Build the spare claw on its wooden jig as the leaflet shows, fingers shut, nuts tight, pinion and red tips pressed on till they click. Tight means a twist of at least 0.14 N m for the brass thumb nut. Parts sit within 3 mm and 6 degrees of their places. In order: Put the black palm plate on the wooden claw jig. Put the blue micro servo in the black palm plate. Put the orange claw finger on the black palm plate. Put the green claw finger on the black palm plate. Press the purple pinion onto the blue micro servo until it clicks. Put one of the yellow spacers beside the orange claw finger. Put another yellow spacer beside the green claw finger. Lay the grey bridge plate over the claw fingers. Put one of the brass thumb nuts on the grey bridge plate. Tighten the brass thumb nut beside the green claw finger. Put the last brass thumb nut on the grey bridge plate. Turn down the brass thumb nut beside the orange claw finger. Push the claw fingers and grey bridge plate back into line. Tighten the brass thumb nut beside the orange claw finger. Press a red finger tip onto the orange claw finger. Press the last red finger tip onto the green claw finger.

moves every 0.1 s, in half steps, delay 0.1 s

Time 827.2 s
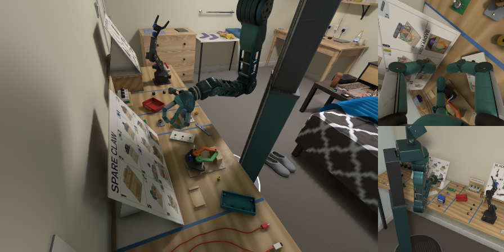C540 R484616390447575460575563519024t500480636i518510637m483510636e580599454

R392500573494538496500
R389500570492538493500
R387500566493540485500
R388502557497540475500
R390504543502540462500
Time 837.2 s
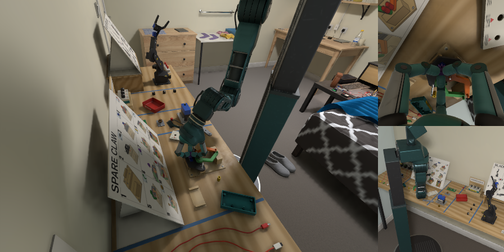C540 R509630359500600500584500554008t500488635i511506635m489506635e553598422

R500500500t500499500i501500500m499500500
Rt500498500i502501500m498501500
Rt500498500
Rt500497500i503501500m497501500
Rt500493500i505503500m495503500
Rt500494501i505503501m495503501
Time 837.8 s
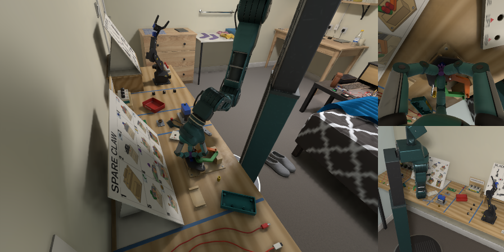C540 R509630359500600500584500554016t500484635i514508635m486508635e553598422

Rm495503501
Rm496502501
Rm497502501
R500498500
R500488500
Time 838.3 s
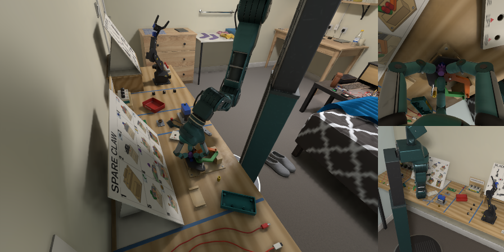C540 R509630359500600500584500554025t500479636i518510636m481511636e553598422

R500470500m500500501
R502458499490502507500m501499500
R509458496469504518500
R521466493453510528500
R530478489444514527500
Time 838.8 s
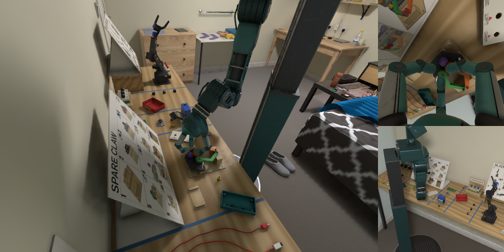C540 R510621358491598485585516551025t500479636i518510636m481511637e555599425

R547490472449518514500
R570498451463524495500
R580504435482528480500
R581510431502530471500
R568522441527526468500
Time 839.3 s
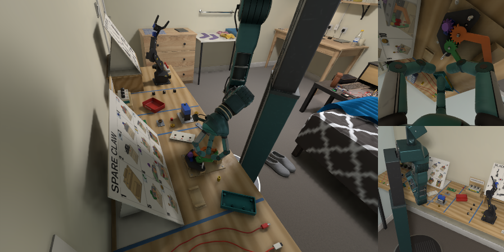C540 R526619346483589459593528523025t500479636i518510636m482511637e562601436

R545540460552520470500
R524544476557512476500
R511538486544506485500
R505528496525504491500
R500514500509502496500
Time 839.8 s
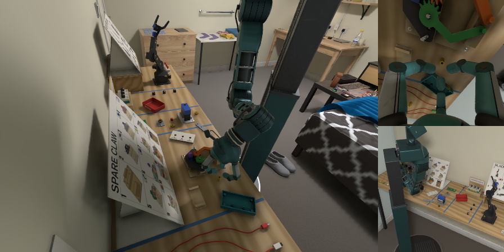C540 R536630338499600498599501514025t500479636i518510636m482511637e560593406

R499506503
hold
hold
hold
R502506499
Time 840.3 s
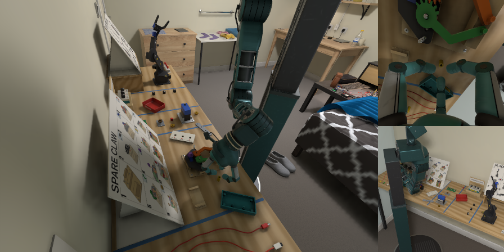C540 R535631339500600500599500514025t500479636i518510636m482511637e560592404

R502512499t500503499i496498498m504498498
R502514499t500502501i499499501m502499500
R501516497t500502499i498499499m503498498
R499522498t500505497i493496496m507496495
R500528500t500501499i498499499m501499499
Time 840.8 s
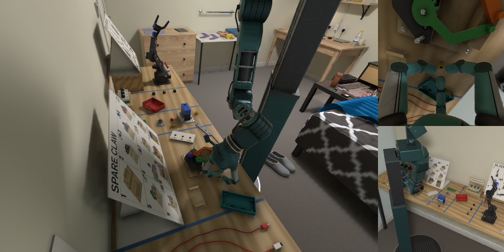C540 R536634338500600500599500514020t500482636i516509636m484509635e560592405

R500524500t500503498i495497497m505497497
R501514502t500498503i503502503m497502504
R500506500
hold
hold
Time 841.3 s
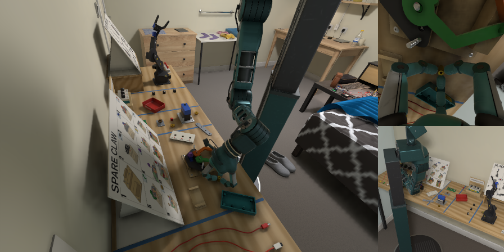C540 R536639338500600500599500514017t500483636i515508636m486508636e560593406

hold
Rt500506500i496498500m504497500
hold
Rm505497500
Rt500505500i496498500m505497500
Rt500500499i499499499m501499499
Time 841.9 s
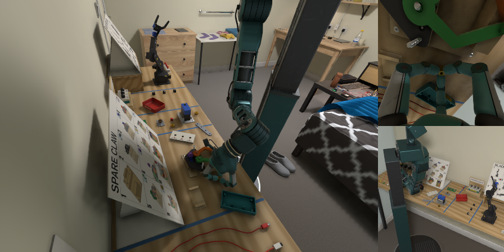C540 R536639338500600500599500514010t500488637i512507637m489507637e560593406

Rt500502497i496498497m503498496
Rt500504496i494496495m506497494
hold
hold
hold
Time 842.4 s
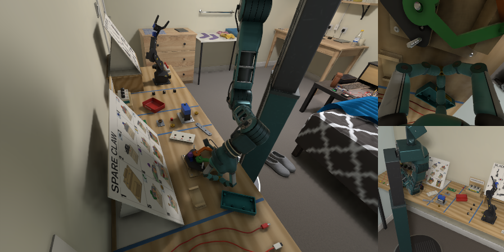C540 R536639338500600500599500514007t500489635i511507636m489506636e560593406

R500494500
R500488500
R500480500
R500476500498498501500
R498462505486498504500
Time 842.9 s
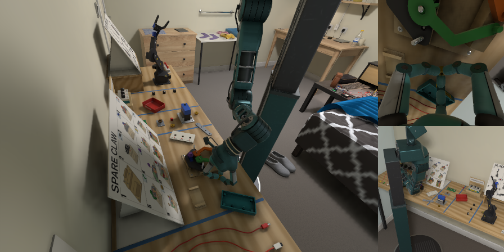C540 R536635338500600499599500514007t500489636i511507636m489506636e560592405

R496448511471496509500
R491442519452492515500
R484440532440488523500
R467442552448482530500
R451450571463476534500
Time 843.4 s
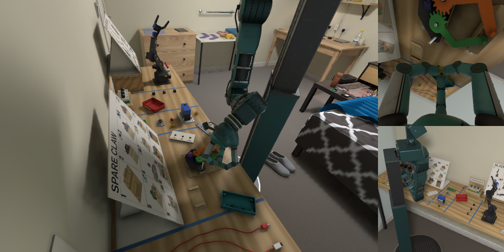C540 R533621343488592463596520518007t500489636i511507636m489506636e562599423

R435470584485472535500
R432490588508474532500i494496496
R443500572526478519500
R458502548538484502500
R469510529550486484500
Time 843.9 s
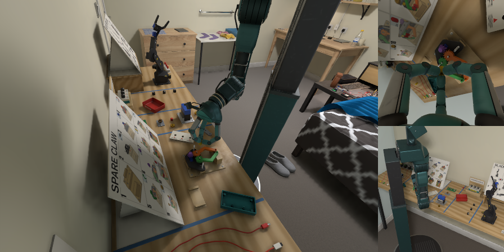C540 R517616363477589460583540540007t500489636i511506636m489506636e566601449

R476520520557488472500
R483524512551490472500
R490522507537494479500
R497514503520496486500
R499506503508498494500
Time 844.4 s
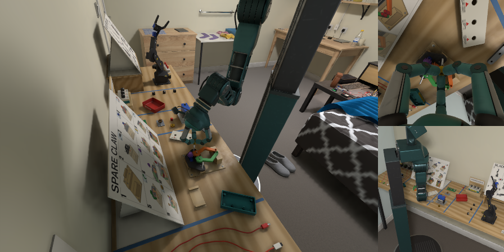C540 R512621368499600498582502557007t500489636i511506636m489506636e556600429

hold
hold
hold
R501502497
R502504499
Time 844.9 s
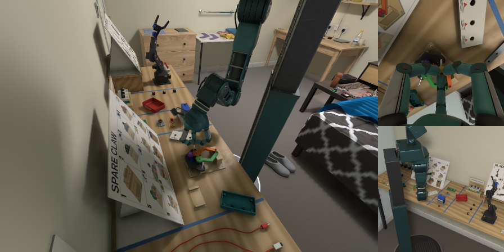C540 R512622368500600500582500557007t500489636i511506636m489506636e555599427

R502506499
R500510500
R500512500
R500512500
R500510500
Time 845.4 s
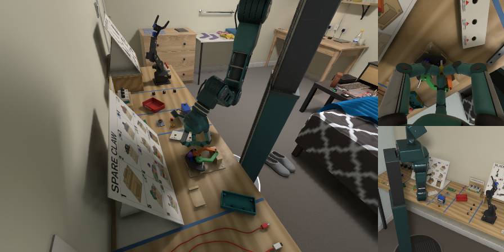C540 R513624368500600500582500557007t500489636i511506636m489506636e555599428

R500512500
R500512500t500503498i493496495m506497497
R500512500
R500510500
R500510500
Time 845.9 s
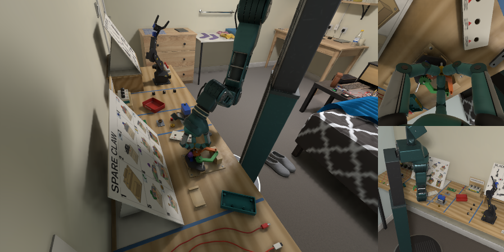C540 R513628368500600500582500557007t500489636i511506636m490506636e556600429

R500512500
R500512500
R500512500
R500510500
R500506500
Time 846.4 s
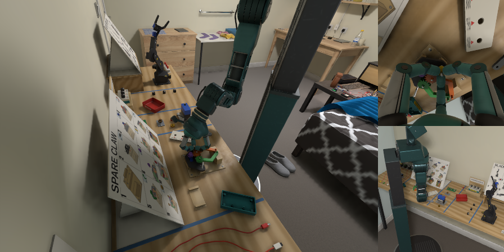C540 R513631368500600500582500557007t500489636i511506636m490506636e557600430

hold
hold
Rt500502499i496498497m503498498
Rt500501500i499500500m501500500
R500500500t500499500i501500500m499500500
Rt500498500i501501500m498501500
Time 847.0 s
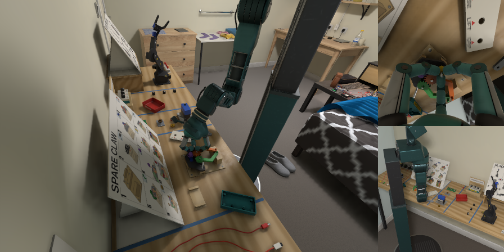C540 R513631368500600500582500557008t500489636i512507636m490506636e557600430

Rt500497499i502501499m498501500
Rt500497499i502501499m497502500
Rt500493500i506503500m493504500
Rm492505501
Ri503502501m492505501
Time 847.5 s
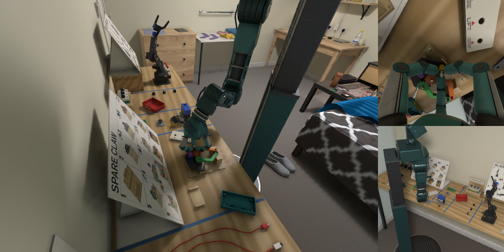C540 R513631368500600500582500557015t500484635i515508635m487508635e557600430

hold
Rm495503502
R502498499
R502486499m495503503
R502464499
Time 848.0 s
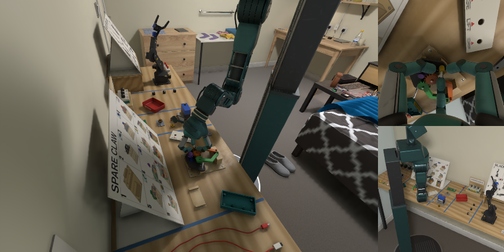C540 R512631368500600500582500557024t500480636i518510636m482510635e557600430

R500448500493502508500m498501502
R498446505477504521500m503498500
R490452518465506534500m504498499
R477456532457510541500
R459462549463516539500
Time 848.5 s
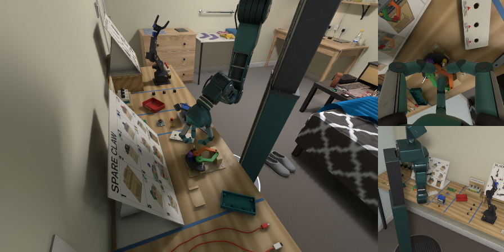C540 R510618370482597482582525552025t500480636i518510636m481511637e564601442

R434474567481524526500
R419486574490526516500
R425492567484524518500
R445496553479518522500
R467498539479512521500
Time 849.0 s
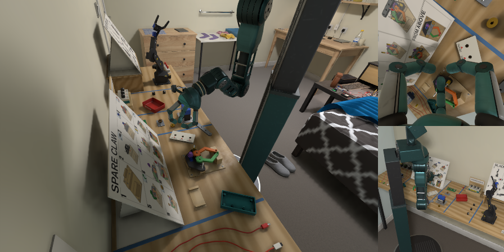C540 R492612386456585470581552527025t500480636i518510636m481511637e575599453

R484500523483508516500
hold
hold
hold
hold
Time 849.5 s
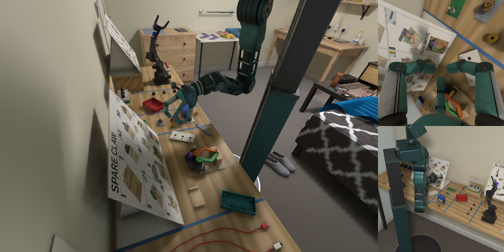C540 R489611390447577464577561518025t500480636i518510636m481511637e579598456

B497500498
B486500490
B471501479
B457501469
R510496498 B448502464
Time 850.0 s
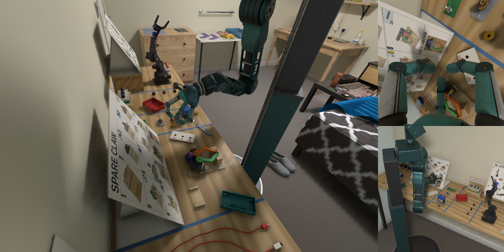C540 R494612391446577466578561515025t500480636i518510636m481511637e591598452

B444502461
B447502463
B456501469
B469501477
B484500488
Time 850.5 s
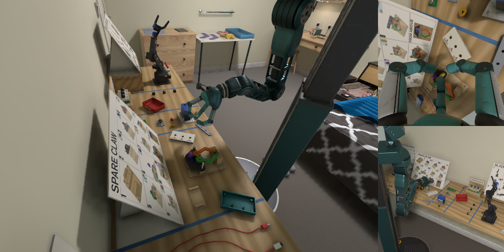C540 R515611391442577474579562505025t500480636i518510636m481511637e616598440

R495502502 B496500500
R495502502 B501500511
B501500520
B500500529
B500500537
